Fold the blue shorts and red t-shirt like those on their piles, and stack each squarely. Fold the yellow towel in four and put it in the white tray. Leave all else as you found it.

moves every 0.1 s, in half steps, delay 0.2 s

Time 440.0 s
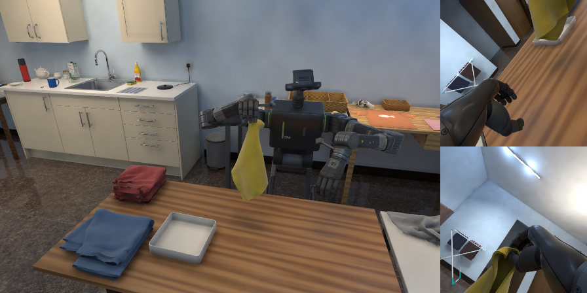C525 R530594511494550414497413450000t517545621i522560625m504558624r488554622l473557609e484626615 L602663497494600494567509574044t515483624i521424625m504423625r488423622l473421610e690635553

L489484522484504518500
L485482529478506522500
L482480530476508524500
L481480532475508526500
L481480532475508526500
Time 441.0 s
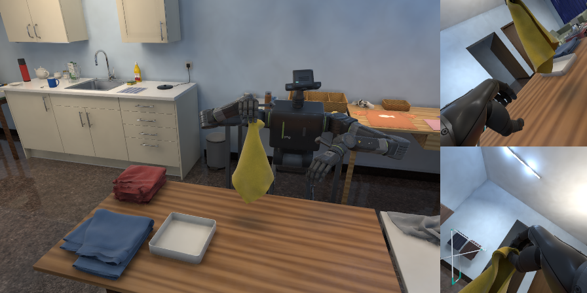C525 R531594511494550414497413450000t517545621i522560625m504558624r488554622l473557609e484626615 L592655509458582463561557555044t515483624i521424625m504423625r488423622l473421610e703646559

L494492511491502510500
L498496506
hold
hold
hold
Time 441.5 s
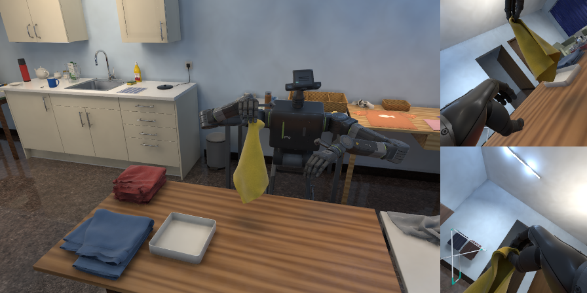C525 R530594511494550414497413450000t517545621i522560625m504558624r488554622l473557609e484626615 L590653511451576458558565550044t515483624i521424625m504423625r488423622l473421610e703650560

hold
hold
L502498501
hold
hold
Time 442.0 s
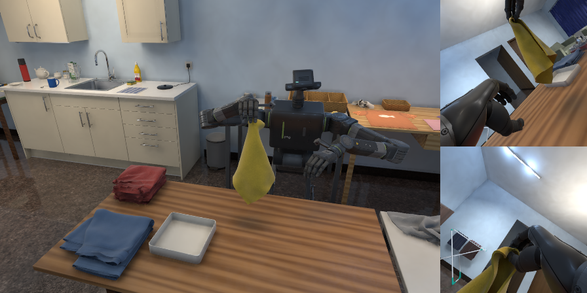C525 R531594511494550414497413450000t517545621i522560625m504558624r488554622l473557609e484626615 L590653511451576458558564550044t515483624i521424625m504423625r488423622l473421610e703650560

hold
hold
hold
hold
hold
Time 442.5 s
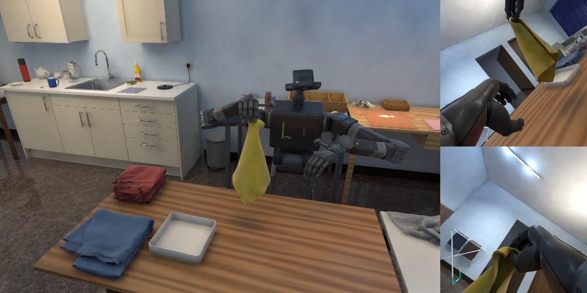C525 R531594511494550414497413450000t517545621i522560625m504558624r488554622l473557609e484626615 L591653511451576458558564550044t515483624i521424625m504423625r488423622l473421610e704650560

hold
hold
hold
hold
hold
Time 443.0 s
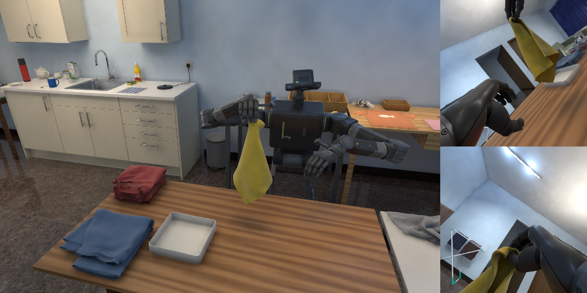C525 R530594511494550414497413450000t517545621i522560625m504558624r488554622l473557609e484626615 L591653511451576458558564550044t515483624i521424625m504423625r488423622l473421610e704650560

hold
hold
hold
hold
hold
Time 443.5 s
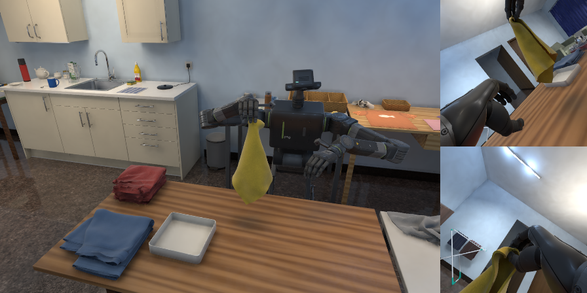C525 R530594511494550414497413450000t517545621i522560625m504558624r488554622l473557609e484626615 L591653511451576458558564550044t515483624i521424625m504423625r488423622l473421610e704650560

hold
hold
hold
hold
hold
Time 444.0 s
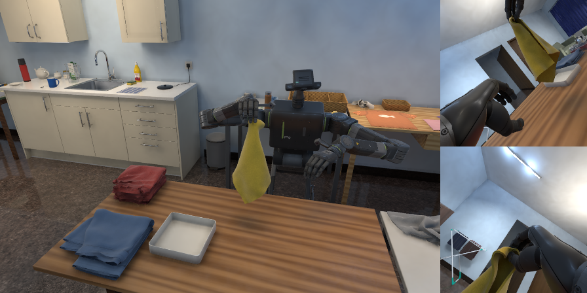C525 R530594511494550414497413450000t517545621i522560625m504558624r488554622l473557609e484626615 L591653511451576458558564550044t515483624i521424625m504423625r488423622l473421610e704650560

hold
hold
hold
hold
hold
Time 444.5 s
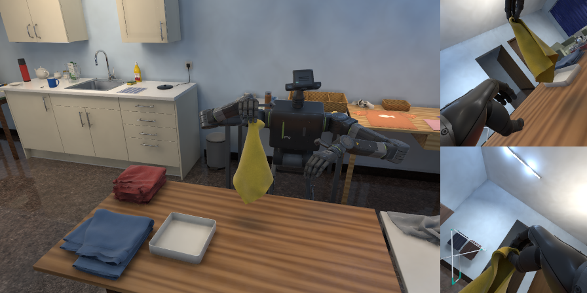C525 R531594511494550414497413450000t517545621i522560625m504558624r488554622l473557609e484626615 L591653511451576458558564550044t515483624i521424625m504423625r488423622l473421610e704650560

hold
hold
hold
hold
hold
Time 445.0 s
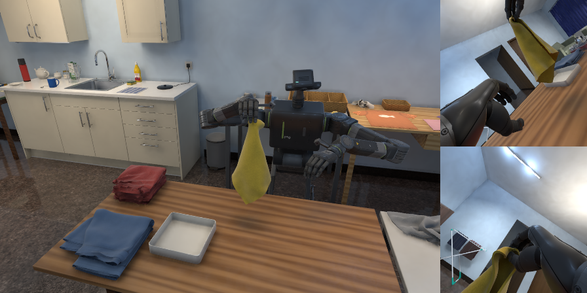C525 R531594511494550414497413450000t517545621i522560625m504558624r488554622l473557609e484626615 L591653511451576458558564550044t515483624i521424625m504423625r488423622l473421610e704650560

hold
hold
hold
hold
hold
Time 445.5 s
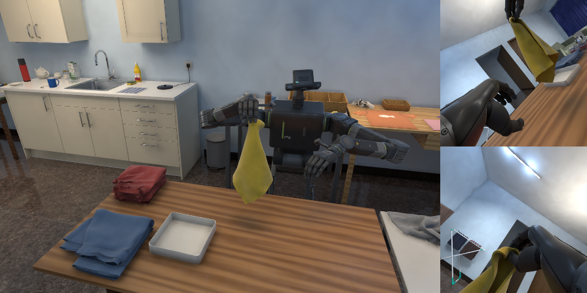C525 R531594511494550414497413450000t517545621i522560625m504558624r488554622l473557609e484626615 L591653511451576458558564550044t515483624i521424625m504423625r488423622l473421610e704650560

hold
hold
hold
hold
hold
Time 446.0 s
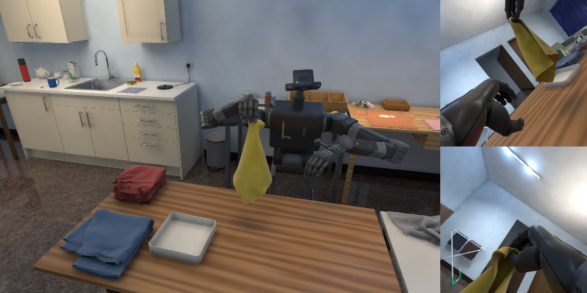C525 R530594511494550414497413450000t517545621i522560625m504558624r488554622l473557609e484626615 L591653511451576458558564550044t515483624i521424625m504423625r488423622l473421610e704650560

hold
hold
hold
hold
hold
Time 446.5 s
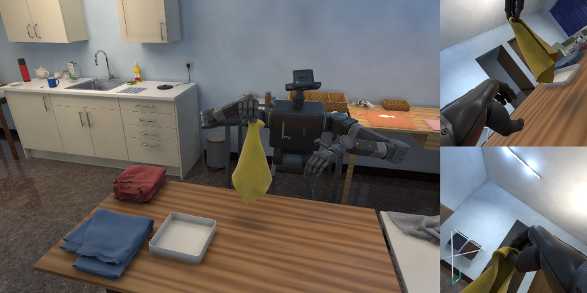C525 R531594511494550414497413450000t517545621i522560625m504558624r488554622l473557609e484626615 L591653511451576458558564550044t515483624i521424625m504423625r488423622l473421610e704650560

hold
hold
hold
hold
hold
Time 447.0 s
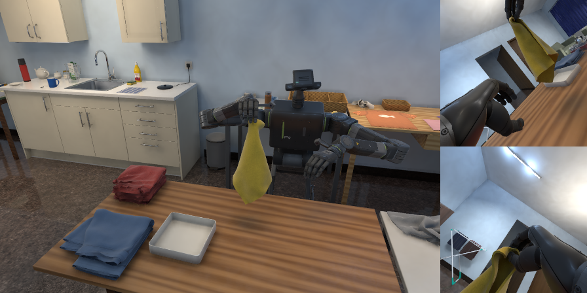C525 R530594511494550414497413450000t517545621i522560625m504558624r488554622l473557609e484626615 L591653511451576458558564550044t515483624i521424625m504423625r488423622l473421610e704650560

hold
hold
hold
hold
hold
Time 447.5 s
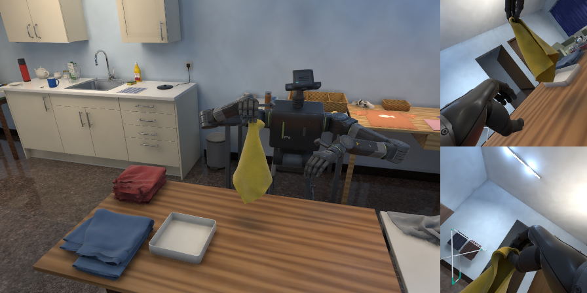C525 R531594511494550414497413450000t517545621i522560625m504558624r488554622l473557609e484626615 L591653511451576458558564550044t515483624i521424625m504423625r488423622l473421610e704650560

hold
hold
hold
hold
hold
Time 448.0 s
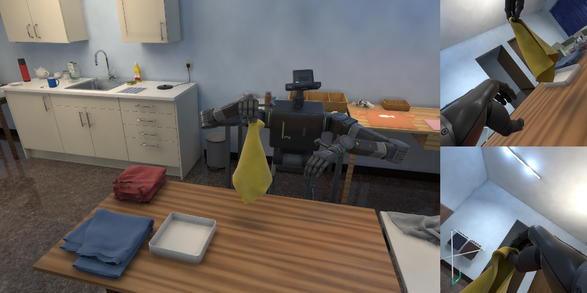C525 R530594511494550414497413450000t517545621i522560625m504558624r488554622l473557609e484626615 L591653511451576458558564550044t515483624i521424625m504423625r488423622l473421610e704650560

hold
hold
hold
hold
hold
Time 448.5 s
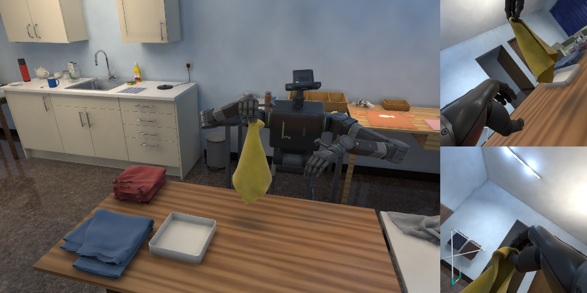C525 R531594511494550414497413450000t517545621i522560625m504558624r488554622l473557609e484626615 L591653511451576458558564550044t515483624i521424625m504423625r488423622l473421610e704650560

hold
R506498500500502500500 L503498505500498506500
R512498495 L505498506502494513500e506516506
R520498490500504500500 L508500509502490521500
R525496487500506500500 L509502511502486528500
R530498486500508500500 L508504513500484532500
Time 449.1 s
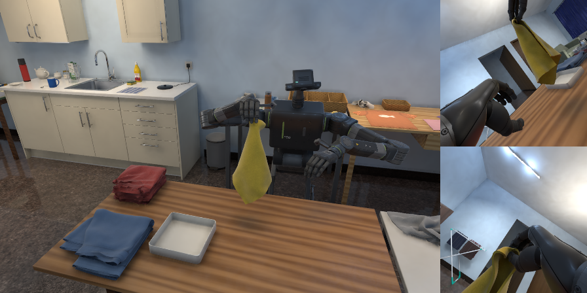C525 R532594510493550414496414450000t517545621i522560625m504558624r488554622l473557609e485626613 L591653511447573457551568552044t515483624i521424625m504423625r488423622l473421610e705654561

R529496488499508502500 L508502513502484534500
R527498488500508500500 L508500513502484534500
R527496488498508499500 L508500513502484534500
R528498486498508499500 L507500513500484532500
R528498486500508500500 L507502513500484532500e480566523
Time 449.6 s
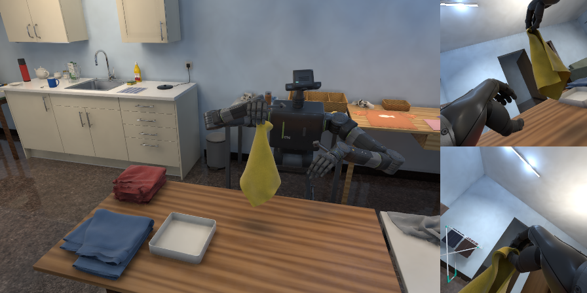C525 R539593506487550415492414450000t517545621i522560625m504558624r488554622l473557609e491624605 L593653514434556450522578559044t515483624i521424625m504423625r488423622l473421610e704671566

R526498485500508500500 L507502513500484532500
R527496488500508500500 L507502513502484532500
R527498488500508500500e528486477 L507502513502484532500
R527498488500508500500 L505502512500484534500
R529496488497508501500 L501502511500482534500
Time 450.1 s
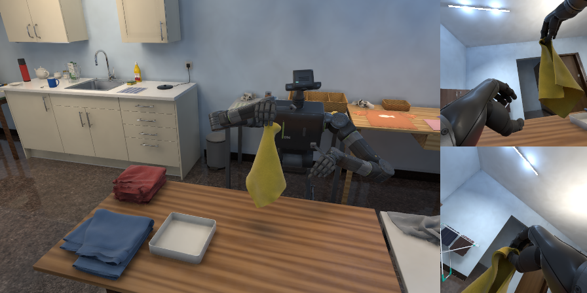C525 R545594502481550416489414451000t517545621i522560625m504558624r488554622l473557609e499622599 L595654516429538441492579561044t515483624i521424625m504423625r488423622l473421610e697688573

R531496489497508501500m500495498 L499502510502482532500
R533498489500506500500 L495504509502484532500e442556536
R533498489500506500500 L493504508502484532500e440552538
R535496490500508500500i499486495 L491504508500484534500e434548538
R535498490500508500500 L489504507500484532500
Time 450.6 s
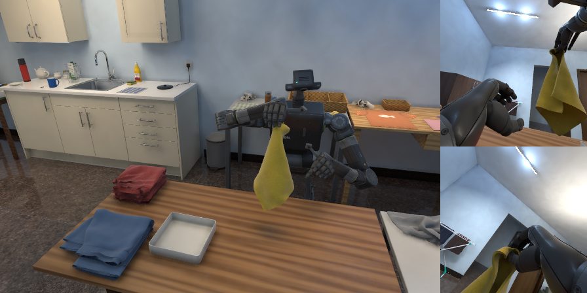C525 R553593498476550417486413452000t517545621i522560625m504558624r488554622l473557609e507620593 L594654518430519431462571559044t515483624i521424625m504423625r488423622l473421610e684704582

R535498490500508500500 L487504507500484532500
R534498492500506500500 L487504507502484532500
R534496492500506500500 L489504507502484532500e441520521
R535496490500506500500 L489502509502484534500e451506503
R535498490498508499500 L489502507500484532500e458498493
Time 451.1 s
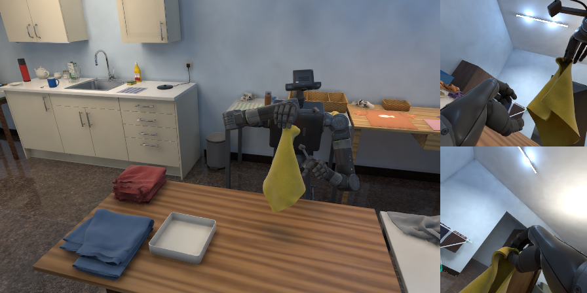C525 R561594495471550419483414453000t517545621i522560625m504557624r488554622l473557609e517618587 L592655519437501422436555553044t515483624i521424625m504423625r488423622l473421610e667713591

R537498489498508499500 L487504507502484534500e454496492
R535498490500508500500 L488502505502484532500e448498498
R534498492499506502500 L488502505500484532500
R527498494499506502500 L490502505500488525500
R520496496 L492502506500490519500
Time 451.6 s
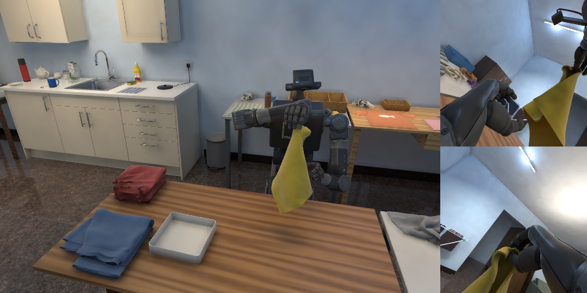C525 R570594492466550421480413454000t517545621i522560625m504557624r488554622l473557609e528616583 L590655519451486414416534543044t515483624i521424625m504423625r488423622l473421610e655713591

R511496499500502500500 L497500503501494511500
hold
hold
hold
hold
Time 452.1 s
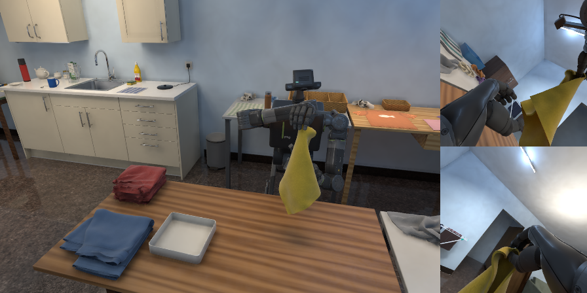C525 R572594491464550421480413454000t517545621i522560625m504557624r488554622l473557609e531616582 L589656520456482412411526539044t515483624i521424625m504423625r488423622l473421610e649713593

hold
hold
hold
hold
hold
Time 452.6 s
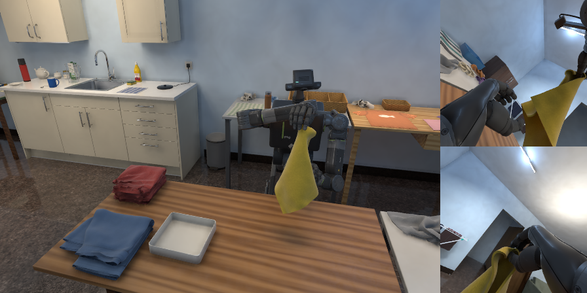C525 R572594491464550421480413454000t517545621i522560625m504557624r488554622l473557609e531616582 L589656520456482412411526539044t515483624i521424625m504423625r488423622l473421610e650713593

hold
hold
hold
hold
hold
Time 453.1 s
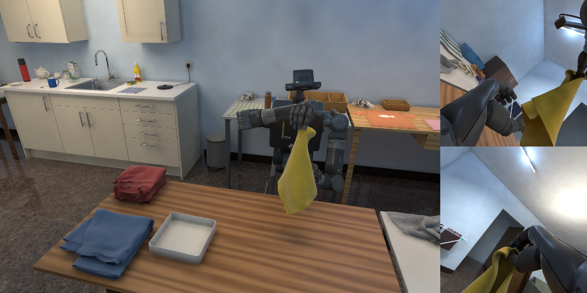C525 R572594491464550421480413454000t517545621i522560625m504557624r488554622l473557609e531616582 L589656520456482412411526539044t515483624i521424625m504423625r488423622l473421610e650713593

hold
hold
hold
hold
hold
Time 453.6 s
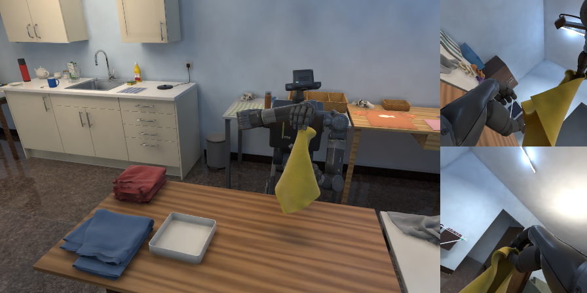C525 R572594491464550421480413454000t517545621i522560625m504557624r488554622l473557609e531616582 L589656520456482412411526539044t515483624i521424625m504423625r488423622l473421610e650713593

hold
hold
hold
hold
hold
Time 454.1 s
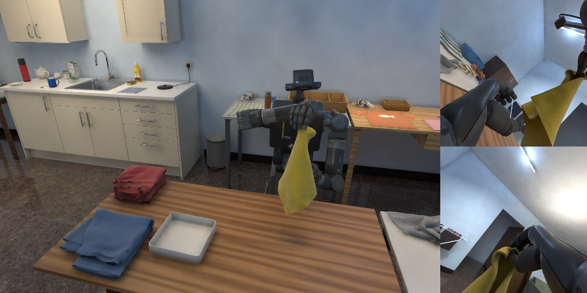C525 R572594491464550421480413454000t517545621i522560625m504557624r488554622l473557609e531616582 L589656520456482412411526539044t515483624i521424625m504423625r488423622l473421610e650713593

hold
hold
hold
hold
hold
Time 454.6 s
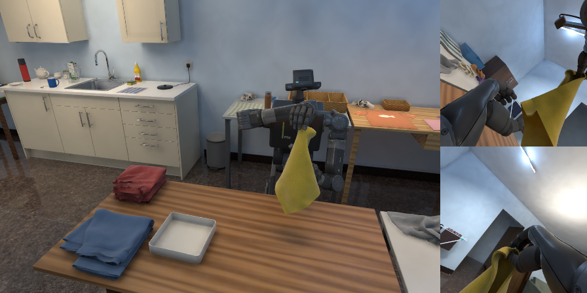C525 R572594491464550421480413454000t517545621i522560625m504557624r488554622l473557609e531616582 L589656520456482412411526539044t515483624i521424625m504423625r488423622l473421610e650713593

hold
hold
hold
hold
hold
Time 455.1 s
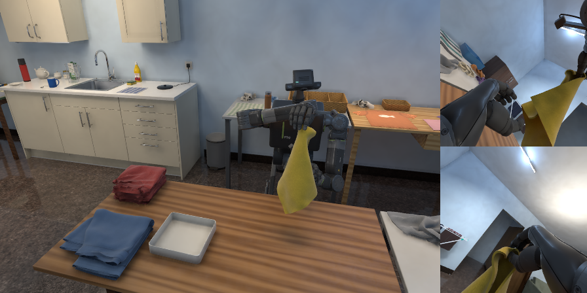C525 R572594491464550421480413454000t517545621i522560625m504557624r488554622l473557609e531616582 L589656520456482412411526539044t515483624i521424625m504423625r488423622l473421610e650713593

hold
hold
hold
hold
hold
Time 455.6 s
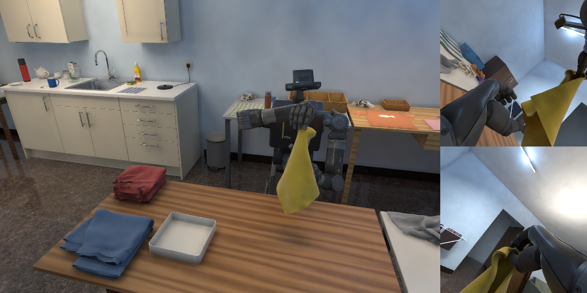C525 R572594491464550421480413454000t517545621i522560625m504557624r488554622l473557609e531616582 L589656520456482412411526539044t515483624i521424625m504423625r488423622l473421610e650713593

hold
hold
hold
hold
hold
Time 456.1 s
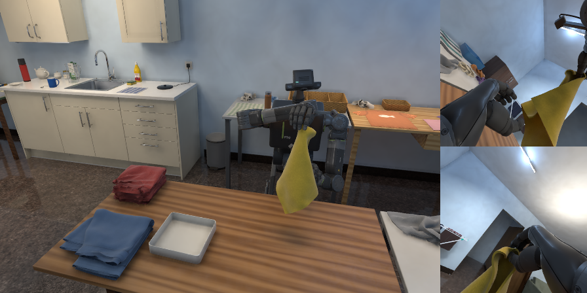C525 R572594491464550421480413454000t517545621i522560625m504557624r488554622l473557609e531616582 L589656520456482412411526539044t515483624i521424625m504423625r488423622l473421610e650713593

hold
hold
hold
hold
hold
hold
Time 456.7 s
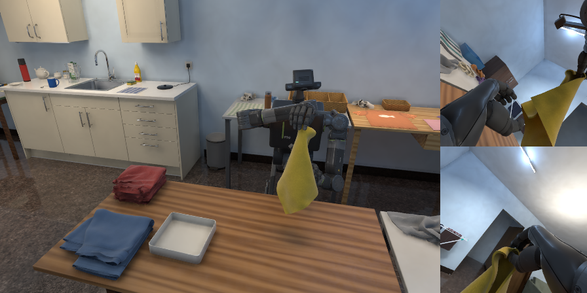C525 R572594491464550421480413454000t517545621i522560625m504557624r488554622l473557609e531616582 L589656520456482412411526539044t515483624i521424625m504423625r488423622l473421610e650713593

hold
hold
hold
hold
hold
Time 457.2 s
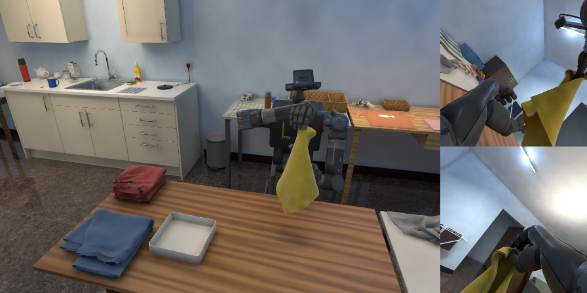C525 R572594491464550421480413454000t517545621i522560625m504557624r488554622l473557609e531616582 L589656520456482412411526539044t515483624i521424625m504423625r488423622l473421610e650713593

hold
hold
hold
hold
hold
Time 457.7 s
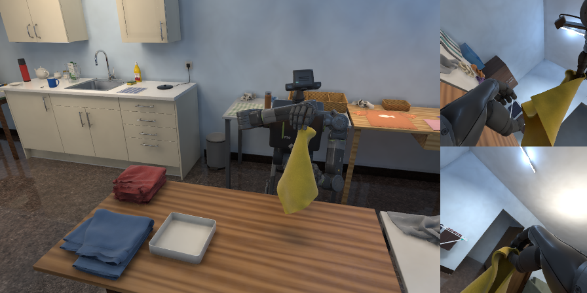C525 R572594491464550421480413454000t517545621i522560625m504557624r488554622l473557609e531616582 L589656520456482412411526539044t515483624i521424625m504423625r488423622l473421610e650713593

hold
hold
hold
hold
hold
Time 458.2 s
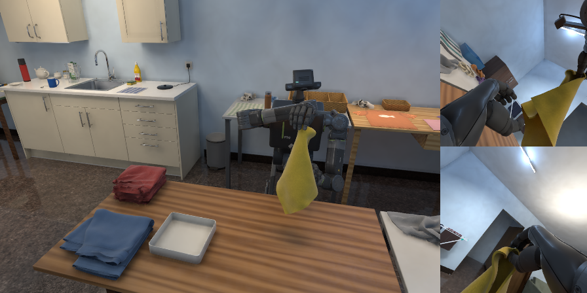C525 R572594491464550421480413454000t517545621i522560625m504557624r488554622l473557609e531616582 L589656520456482412411526539044t515483624i521424625m504423625r488423622l473421610e650713593

hold
hold
L496496492
L490492478t500499500r500501500
L484490464500498500500m500501500
L480488452500496500500m501500500l500501500
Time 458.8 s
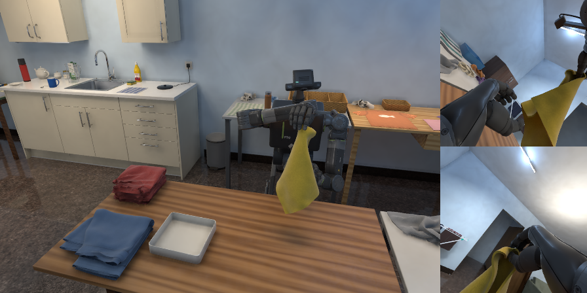C525 R572594491464550421480413454000t517545621i522560625m504557624r488554622l473557609e531616582 L588656519456482412411526539044t515483624i521424625m504423625r488423622l473421610e649712591

L477488447i500501500m500501500e472474464
L478488449500496500500i499500500m500499500r500501500e480468456
R501496503 L481490454i500501500m500501500e486468458
L483490461m500499500e489468463
L486490466t501495500i500502500m500501500e491472468
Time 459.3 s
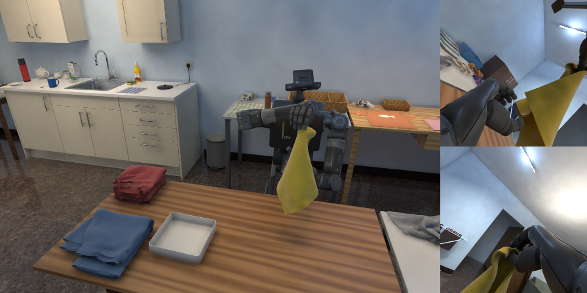C525 R572594491464550421480413454000t517545621i522560625m504557624r488554622l473557609e531616582 L583653506459482411410526536043t515482624i521424625m504424625r488424622l473422610e643706583

L486490470t500499500i500501500m500502500e493472468
L486492470t500497500i500502500m500501500e493474470
L486490470t500502500i501500500m500501500e493470468
L489492475i500499500e496472472
L493492483i500499500e499478477
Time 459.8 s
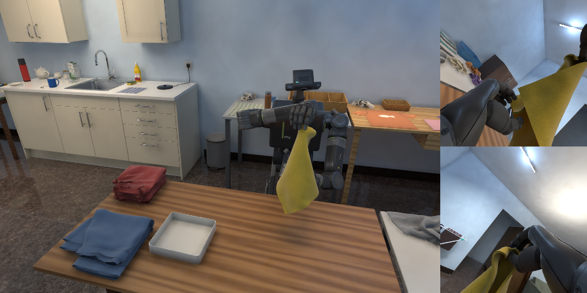C525 R572594491464550421480413454000t517545621i522560625m504557624r488554622l473557609e531616582 L579652497459482411410526536039t515479624i521426625m504425625r488424622l473422610e641699575

L496496492e500488487
hold
hold
hold
hold
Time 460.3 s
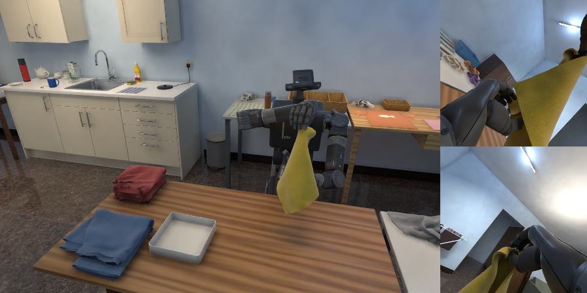C525 R572593491464550421480413454000t517545621i522560625m504557624r488554622l473557609e531616582 L578651494459482410410526536041t515481624i521425625m504425625r488424622l473422610e641696572

hold
hold
hold
hold
hold
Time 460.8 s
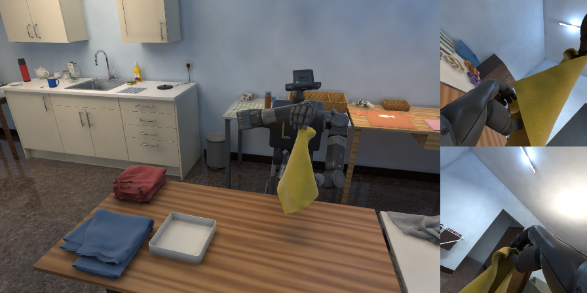C525 R572594491464550421480413454000t517545621i522560625m504557624r488554622l473557609e531616582 L578651494459483411410526536041t515481624i521425625m504425625r488424622l473422610e641696572

hold
hold
hold
hold
hold
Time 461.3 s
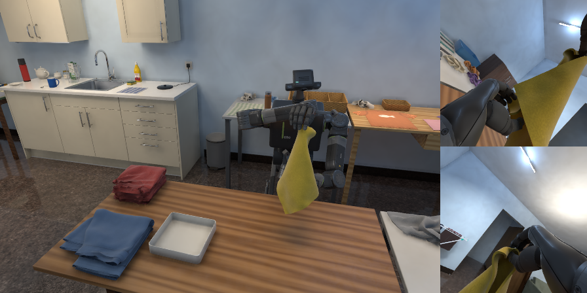C525 R572594491464550421480413454000t517545621i522560625m504557624r488554622l473557609e531616582 L578651494459483411410526536041t515481624i521425625m504425625r488424622l473422610e641696572

hold
hold
hold
hold
hold
